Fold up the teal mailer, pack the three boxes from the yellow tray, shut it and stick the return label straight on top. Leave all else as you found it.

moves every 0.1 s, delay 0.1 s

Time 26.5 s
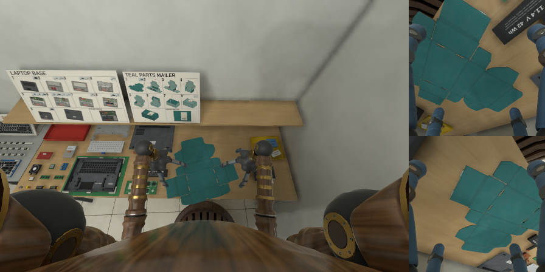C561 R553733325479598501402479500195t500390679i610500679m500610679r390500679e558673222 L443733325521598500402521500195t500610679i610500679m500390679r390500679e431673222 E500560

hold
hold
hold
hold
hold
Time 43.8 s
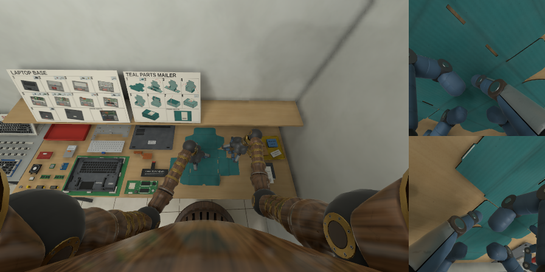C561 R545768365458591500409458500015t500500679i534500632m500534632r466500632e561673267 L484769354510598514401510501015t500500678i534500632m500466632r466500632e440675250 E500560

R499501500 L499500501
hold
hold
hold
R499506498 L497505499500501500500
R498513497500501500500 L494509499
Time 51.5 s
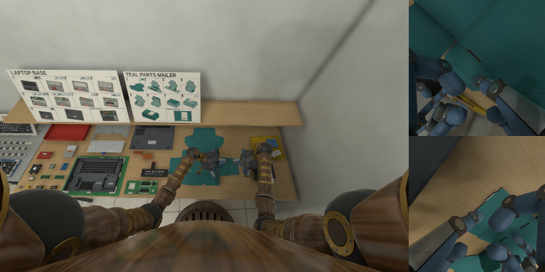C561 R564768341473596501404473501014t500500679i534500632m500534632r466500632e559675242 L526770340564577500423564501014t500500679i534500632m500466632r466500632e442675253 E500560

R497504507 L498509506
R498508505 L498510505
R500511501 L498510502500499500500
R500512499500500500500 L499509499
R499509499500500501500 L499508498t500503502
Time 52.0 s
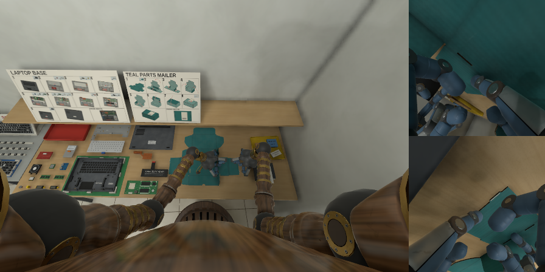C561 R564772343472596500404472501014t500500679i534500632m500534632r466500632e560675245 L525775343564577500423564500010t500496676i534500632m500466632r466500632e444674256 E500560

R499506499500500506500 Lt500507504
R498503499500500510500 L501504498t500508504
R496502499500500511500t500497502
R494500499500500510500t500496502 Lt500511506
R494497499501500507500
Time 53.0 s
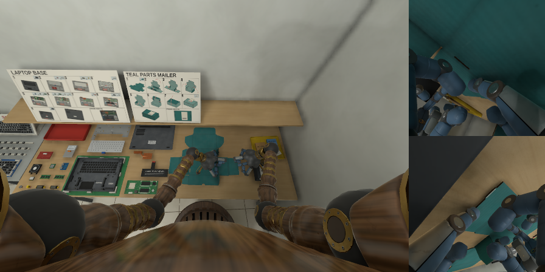C561 R562770344441580489419442510022t500492682i534500632m500534632r466500632e565674263 L525775343564576500424564500008t500493674i534500632m500466632r466500632e444674258 E500560

R492488501486501512500 Lt500520510
R488486500492500505500t500508496 Lt500519510
R484488497t500510495 Lt500520511
R481490497t500510495 Lt500521511
R481492498t500508496 Lt500522511
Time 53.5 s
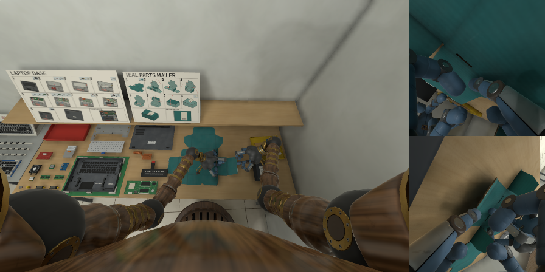C561 R557763344434572479425437520014t500501678i534500632m500534632r466500632e565672269 L524775343564576500424564500009t500495676i534500632m500466632r466500632e443674257 E500560

R485495499 Lt500523511
R499497500t500497501 Lt500524511
R515500500500500499500t500495503
R523513500499497489500t500494503 Lt500528512
R523524499499494481500t500495503 Lt500529512
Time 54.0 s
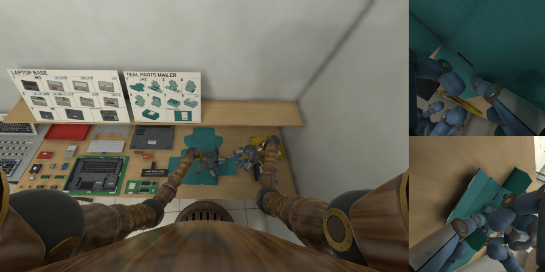C561 R559762343436574479423439519010t500505676i534500632m500534632r466500632e566672270 L525775343565576500424565500009t500495676i534500632m500466632r466500632e444674257 E500560

R514517499500495486500 Lt500526511
Rt500498501 Lt500528512
R500500500 Lt500529512
hold
R499501499500500498500 Lt500530513
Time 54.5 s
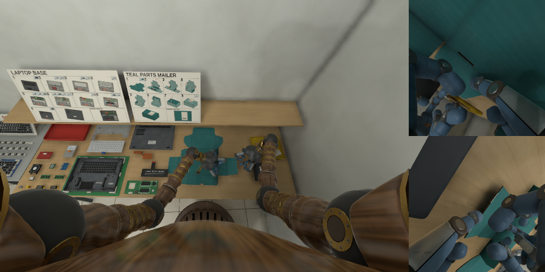C561 R564769344449582475414451515014t500500679i534500632m500534632r466500632e566672271 L525775344565576500424565501011t500497676i534500632m500466632r466500632e444674257 E500560

R494509498500500495500 Lt500530513
R488517498500499493500 Lt500531513
R488512498500499495500 Lt500529512
R491503499500501499500
R495498499501503507500 Lt500528513
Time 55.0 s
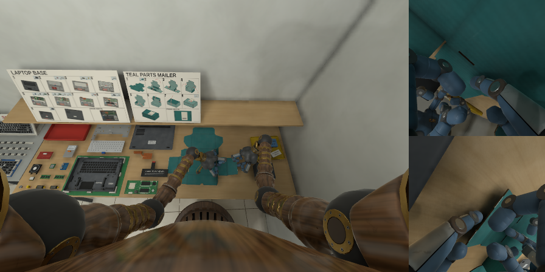C561 R560774343455586474410458515014t500501678i534500632m500534632r466500632e564672269 L525775344565576500424565500012t500497676i534500632m500466632r466500632e444674257 E500560

R497496499501504514500 Lt500529513
R495493500501505517500
R492490500501505517500 Lt500530513
R488488500500503511500 Lt500529513
R486486500
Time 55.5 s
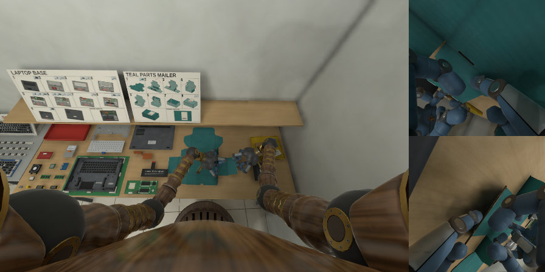C561 R556770343434572480425437521015t500499679i534500632m500534632r466500632e566672272 L525774344565576500424565501012t500497677i534500632m500466632r466500632e444674257 E500560

R483487499500501502500 Lt500529512
R481488499500501504500
R479491499500502508500t500502499
R478494500500503511500 Lt500527512
R477498500500504513500 Lt500526512
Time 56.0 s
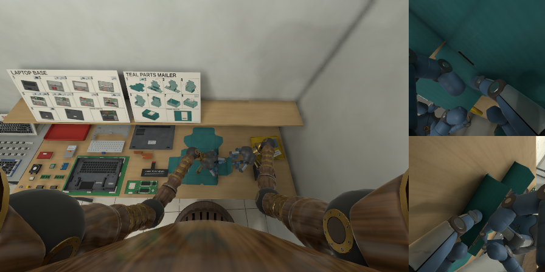C561 R545763343425564482434429523016t500499679i534500632m500534632r466500632e565673268 L525774344565576500424565501011t500497676i534500632m500466632r466500632e444674257 E500560

R478501500501504512500
R486502499501503507500t500503499 Lt500527512
R496500499501501502500t500502499 Lt500529512
R504493497507499497500
R510486495515499494500
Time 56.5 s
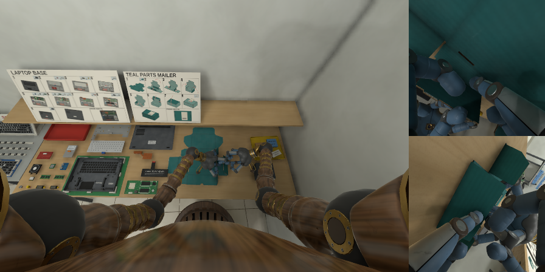C561 R539763343418556486442422523013t500501678i534500632m500534632r466500632e564673266 L525775343565576500424565500011t500496677i534500632m500466632r466500632e444674257 E500560

R513479492519499492500 Lt500531512
R515473491519499491500t500499500
R513471493512499490500 Lt500531513
R510473495503500489500t500499501 L500506496t500528513
R503480497500500489500 L501499496
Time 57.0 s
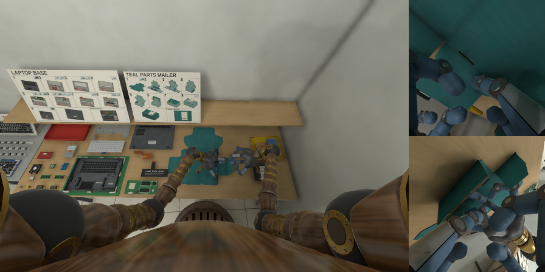C561 R547749341432573502427432501014t500500678i534500632m500534632r466500632e561676244 L525774344565576500424565501013t500499678i534500632m500466632r466500632e444675258 E500560

R496487498500500489500 L502490496t500528511
R491492496499500490500 L498484496
R487494495499500490500 L492481497t500521507
R480498495499500489500 L479483500500501503500t500507503
R473501496499499488500 L465485502500501506500t500489497
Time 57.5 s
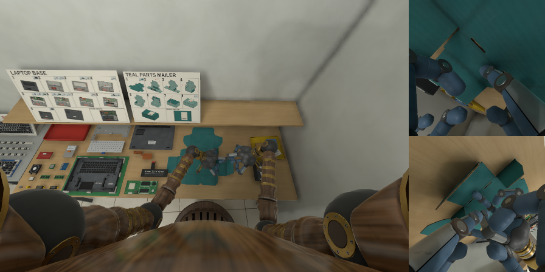C561 R542745338449586501414449502014t500500679i534500632m500534632r466500632e559675236 L521765343563578500422563501042t500527689i534500632m500466632r466500632e441675252 E500560

R466504497498499487500 L447486503500500510500t500476492
R461506498498500486500 L432488504500500514500t500481493
R462508498498500487500 L424490501500501516500t500487494
R466509495497500489500 L423491497500501516500
R472512492497499491500 L430494490500501513500t500496498
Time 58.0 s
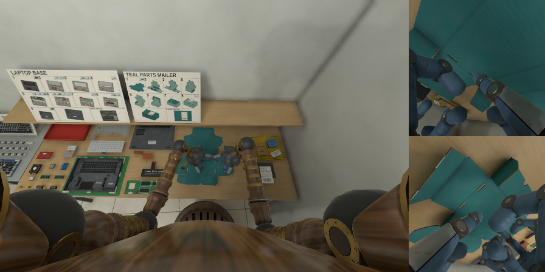C561 R524750337471596496404471504014t500500679i534500632m500534632r466500632e559675237 L485759344542591500409542502016t500502680i534500632m500466632r466500632e437675243 E500560

R477516490497499492500 L441497482499501509500
R480520489497500493500 L452502474e488499476
R481522489497499493500 L459508467500500501500
R483524489497499494500 L462513464500500498500
R485523490497500495500 L464516465499500496500
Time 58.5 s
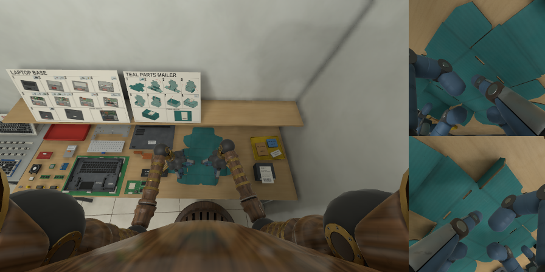C561 R514760332484598490401484503014t500500679i534500632m500534632r466500632e557675242 L460761331536593500407536502014t500500679i534500632m500466632r466500632e431674227 E500560

R488521492498499496500 L470517469499500496500
R493517494499499498500 L477515475500500496500
R496509496499500499500 L487508485
hold
R501500499
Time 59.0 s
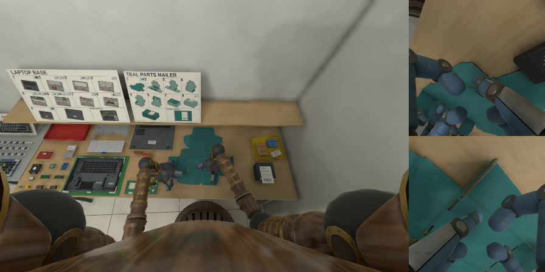C561 R509769329490598486401490503014t500500679i534500632m500534632r466500632e557675245 L448768319542591500409542502014t500500679i534500632m500466632r466500632e430673220 E500560

hold
hold
hold
R501499499
R501498499
L501500500
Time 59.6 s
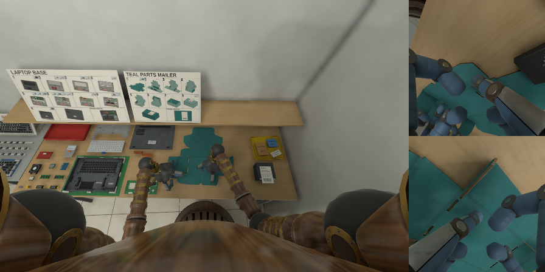C561 R509769328490598486401490503014t500500679i534500632m500534632r466500632e557675245 L448768319542591499409542502014t500500679i534500632m500466632r466500632e430673220 E500560

hold
R501500499
hold
R499501499 L498500500
R497503499 L494502501500501500500
R496505499500501500500 L494506502
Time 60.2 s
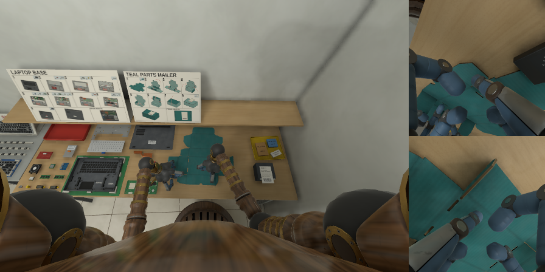C561 R509769329490598486401490503014t500500679i534500632m500534632r466500632e556675245 L447769319542591499409542503014t500500679i534500632m500466632r466500632e430673221 E500560

R496507500 L498510501
R497508500 L500512500
R499507499 L500511499
R501506498 L502507498
R501507498 L506503499t500501500
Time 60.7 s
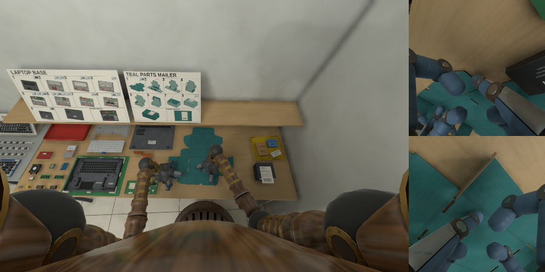C561 R507773329490598486401490504013t500502678i534500632m500534632r466500632e556675247 L446774320542591499409542503013t500498678i534500632m500466632r466500632e430673224 E500560

R500507499t500498500 L508501499
R499507499t500498501 L508500499
Rt500496501 L507498499500501499500t500503502
Rt500493504 L506495499500501498500t500502501
Rt500491505 L505494499500500495500
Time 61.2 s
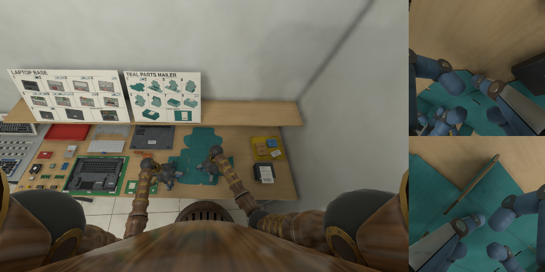C561 R508773329490598486401490504009t500505675i534500632m500534632r466500632e556675248 L449773320543590499410543503016t500501679i534500632m500466632r466500632e430674224 E500560

Rt500491505 L502493499499500490500
L500491499499500485500t500496498
Rt500490505 L501490499500500483500
Rt500489506 L505488499500500486500t500493497
L509486499t500492496
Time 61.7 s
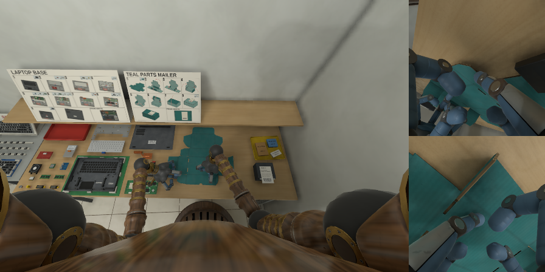C561 R508773329489598486401490504010t500504675i534500632m500534632r466500632e556675247 L449768320561579498421561503021t500507682i534500632m500466632r466500632e431674228 E500560

R500505498t500490506 L513487499t500489494
Rt500489506 L517488499t500492495
Rt500489506 L512492499t500494496
L499498500
Rt500488507 L488509500500500502500
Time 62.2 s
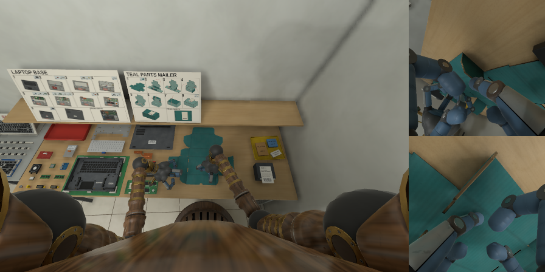C561 R507773329489598486401490504011t500503676i534500632m500534632r466500632e556675248 L452763320564577498423564503010t500495675i534500632m500466632r466500632e431674226 E500560

R500505498500501500500 L482523500500500509500t500504502
L486527500501500511500t500505503
R501506498500500500500t500486507 L497518499501500509500
Rt500485507 L504509499
Rt500485508 L506504499500500500500
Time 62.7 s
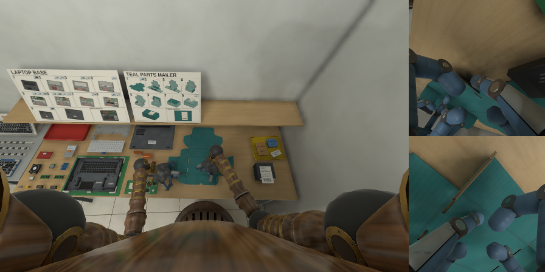C561 R507773329489598487401489505011t500503677i534500632m500534632r466500632e556675247 L448773320553585498415553503014t500500678i534500632m500466632r466500632e431674227 E500560

Rt500484508 L505500499500500494500
L504497499499500489500
Rt500483508 L505493500500500489500
Rt500482508 L508489500
Rt500482509 L509490499
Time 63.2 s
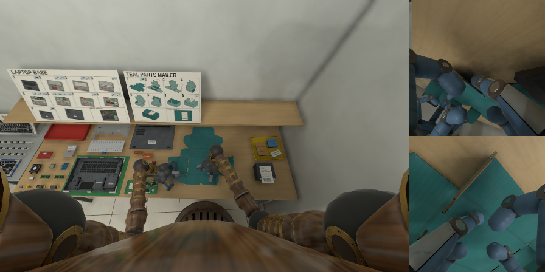C561 R507773329489598487401489505012t500503677i534500632m500534632r466500632e556675247 L450771320564577498423564503015t500500678i534500632m500466632r466500632e432674229 E500560

L505494499
hold
Rt500482509
Rt500481509
Rt500480509
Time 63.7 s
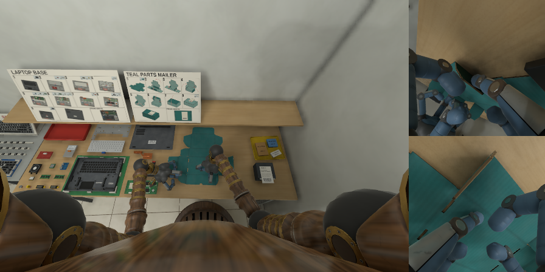C561 R507773329489598487401489505012t500503678i534500632m500534632r466500632e556675247 L452769320564577498423564503015t500500679i534500632m500466632r466500632e431674229 E500560

Rt500483508 L502499499t500499500
Rt500480509 L509494499
Rt500479509 L516489499t500499500
L520488499
L522490498
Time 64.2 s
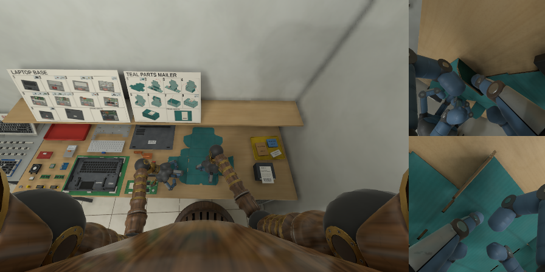C561 R507773329489598487401489505012t500502678i534500632m500534632r466500632e556675247 L457766320564577498423564503015t500500679i534500632m500466632r466500632e431674226 E500560

Rt500478509 L524493498
L525497498
Rt500478510 L525502498
L524506498500500499500
L521510499
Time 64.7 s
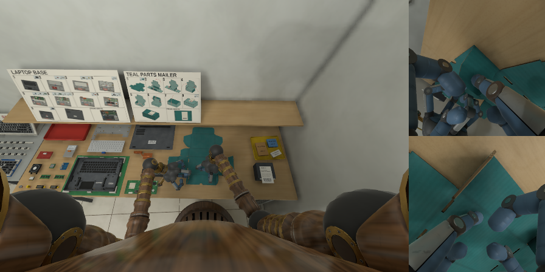C561 R507773329488598487401489505013t500502678i534500632m500534632r466500632e556675247 L471765319564577498423564503015t500500679i534500632m500466632r466500632e431674224 E500560

Rt500477509 L518514499
L514515499
Rt500478510 L509513499
Rt500480510 L504507499
Lt500501500
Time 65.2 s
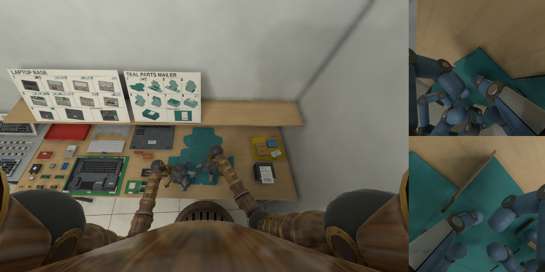C561 R507773329488598487401489505013t500501678i534500632m500534632r466500632e556675247 L477772319565576498424565503012t500498678i534500632m500466632r466500632e432674227 E500560

Rt500479509
Rt500478509 L500498499t500503501
L492487500t500503502
R502506498t500479510 L482476501t500503502
R502498498t500477510 L470478501t500502501
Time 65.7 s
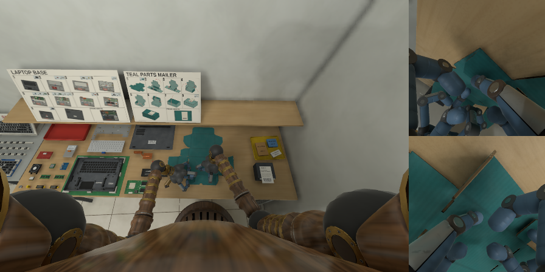C561 R507773329488598487401489505014t500501677i534500632m500534632r466500632e556675247 L474768319564577498423564503015t500500679i534500632m500466632r466500632e431674224 E500560

R502491498t500478510 L463487502
R502493501501500499500t500483507 L466495508500500502500t500499499
R502497507503500499500 L473499515500500505500
R502498514505500500500t500498501 L477501519500500507500
R502498520506500500500 L478502522500500508500
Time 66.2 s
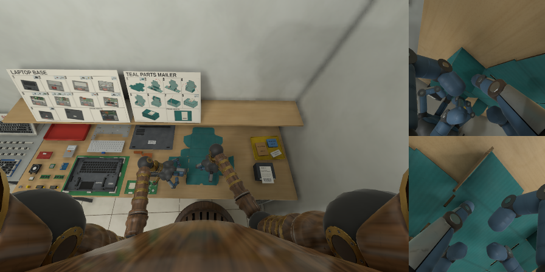C561 R508770332490599490401490504036t500478688i534500632m500534632r466500632e556675246 L457764324561579499421561503015t500500678i534500632m500466632r466500632e432674229 E500560

R501499525508500500500t500514495 L480503533500500509500
R501499528510500500500t500517493 L484504545500500509500
R502499528510500500500t500517493 L491505557500501508500
R502499527509500500500t500511495 L497505565500500508500
R502499525509500499500 L502503565501500508500
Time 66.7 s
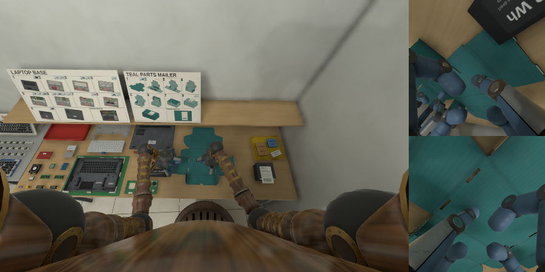C561 R508769348490599507401489502017t500497680i534500632m500534632r466500632e555675250 L447767351548587498413548503015t500500678i534500632m500466632r466500632e437675256 E500560

R502499521508500499500 L503502557501500507500
R501499512505500500500 L502501534501500505500
L501499510
hold
hold
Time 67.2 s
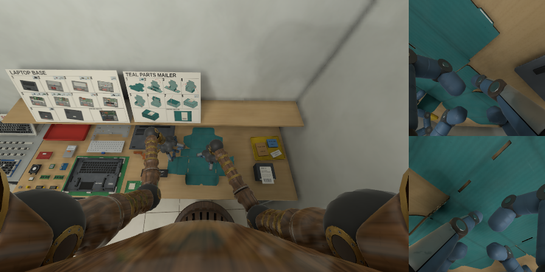C561 R508769354490599514401490502014t500500679i534500632m500534632r466500632e555675251 L448768367543590498410543504015t500500678i534500632m500466632r466500632e439672270 E500560

R502499499 L501507499
R504500500 L502515500500499500500
R505500501 L502515499
R506500500 L503511498
R506499498 L509505497
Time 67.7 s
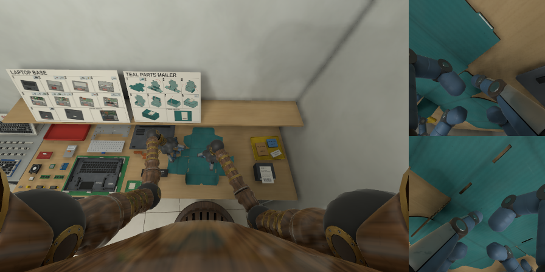C561 R510769354490599514401490502014t500500679i534500632m500534632r466500632e555675250 L449774367543590499410543503013t500499678i534500632m500466632r466500632e439671272 E500560

R506499498 L516501497t500501501
R507500498 L518501497
R507500499 L516501499
R505500499 Lt500504502
R504500499 Lt500505503
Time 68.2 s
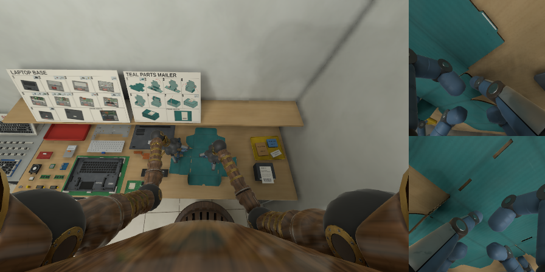C561 R513769355490599514401490502014t500500679i534500632m500534632r466500632e556675250 L455774367542591499410542503011t500497677i534500632m500466632r466500632e440672272 E500560

hold
Lt500506504
hold
hold
R502504497500501500500 Lt500508504
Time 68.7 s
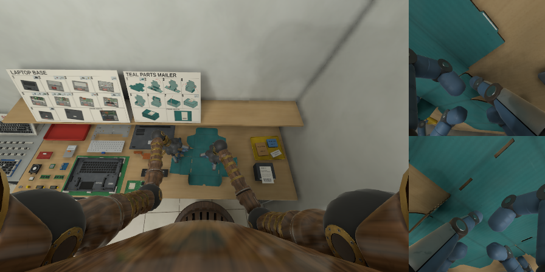C561 R514769354490599514401490502014t500500679i534500632m500534632r466500632e556675249 L456774367543590499410543503011t500497677i534500632m500466632r466500632e441672272 E500560

R504509496 Lt500509504
R503510496
R501508498 Lt500509504
R500506499t500499500 L501501499t500509504
R499507499 L503501499500501501500t500509504
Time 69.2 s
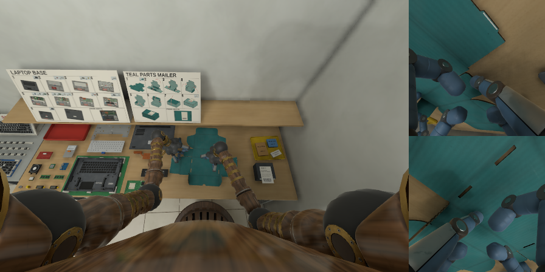C561 R515773354490599514401490503012t500503677i534500632m500534632r466500632e556675250 L456774367543590499410543503013t500499678i534500632m500466632r466500632e440672272 E500560

R498507499 L505501499t500509504
Rt500495503 L507501498500501500500t500506504
L506498498500501499500t500506503
Rt500493504 L505495498499501497500t500506503
Rt500492504 L502495498499500492500t500503501
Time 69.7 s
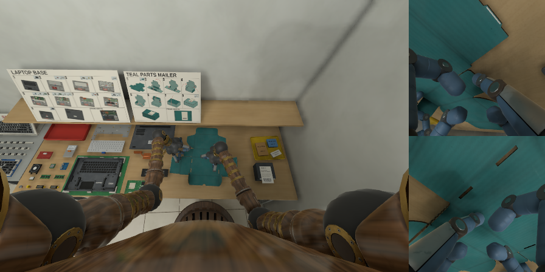C561 R515773354491599514401490503010t500504676i534500632m500534632r466500632e556675250 L457772367543590499410543505019t500505681i534500632m500466632r466500632e441672272 E500560

Rt500491505 L500494499499500487500t500503501
L500491499499500484500t500497499
Rt500490505 L501489500499500484500t500493497
Rt500489506 L505488499500500490500t500490496
L510486499t500488495
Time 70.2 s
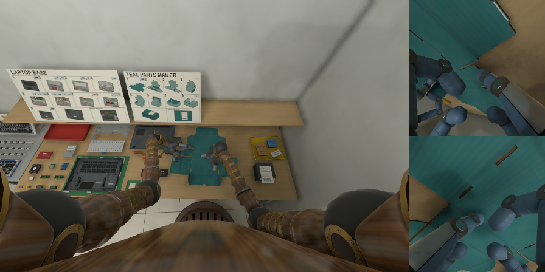C561 R515773354491599514401490502012t500502677i534500632m500534632r466500632e556675250 L458767367563577498423563504025t500511684i534500632m500466632r466500632e439670276 E500560

Rt500489506 L514487498t500488494
L515490498t500490495
Rt500489505 L507497498t500494497
L494504499499500500500t500498499
L485517499500500505500
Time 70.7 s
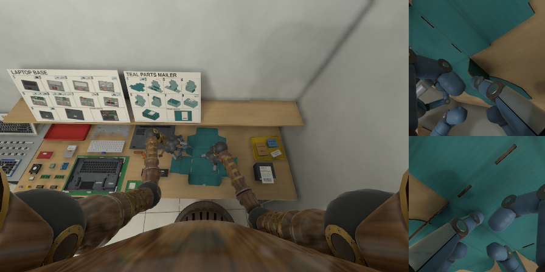C561 R515773354490599514401490502012t500503677i534500632m500534632r466500632e556675250 L460762367563577498423564504011t500497677i534500632m500466632r466500632e439671275 E500560

Rt500487506 L483528500501500511500t500501500
Rt500486507 L491523500501500511500t500503502
Rt500486507 L501513500501500508500
L506506499500500502500t500502501
Rt500486507 L506502499500500497500
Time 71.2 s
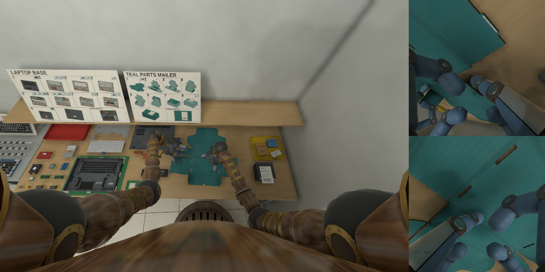C561 R515773354490599514401490502013t500502678i534500632m500534632r466500632e556675250 L456773367552585498415552504014t500499679i534500632m500466632r466500632e439671276 E500560

L504499499500500491500
Rt500485507 L503495499499500488500
L506491499499500492500
Rt500485507 L510487500500500497500
L515486499
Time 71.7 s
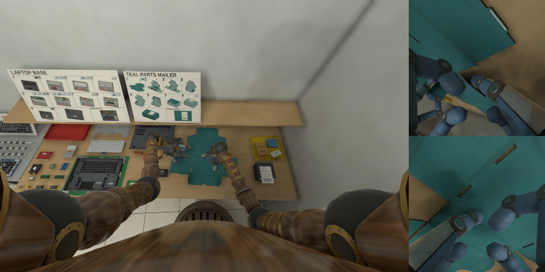C561 R515773354490599514401490502014t500501678i534500632m500534632r466500632e556675250 L460770367564577497423564504015t500500679i534500632m500466632r466500632e439670278 E500560

Rt500486507 L518486498
L521489498
L522491499
L523494498
Rt500485507 L523497498
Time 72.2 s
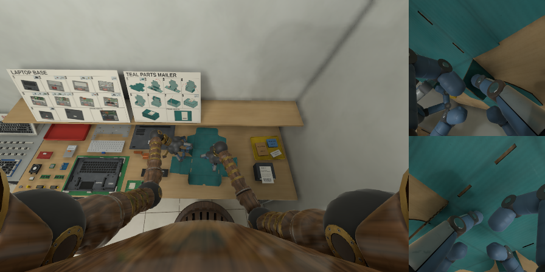C561 R515773354490599514401490502013t500501678i534500632m500534632r466500632e556675250 L470764366564577497423564504015t500500679i534500632m500466632r466500632e441672273 E500560

L524501498
L524505499
Rt500486507 L521511498
Rt500487507 L518514499
L513514499t500499500
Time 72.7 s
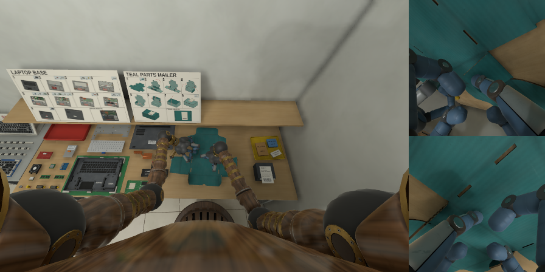C561 R515773354490599514401490502013t500501678i534500632m500534632r466500632e556675250 L483769366564577497423564504014t500500678i534500632m500466632r466500632e443671273 E500560

Rt500485508 L508513499
Rt500483508 L504508499
Lt500501500
R501508498t500481508 Lt500501500
Rt500483507 L499498499t500502501
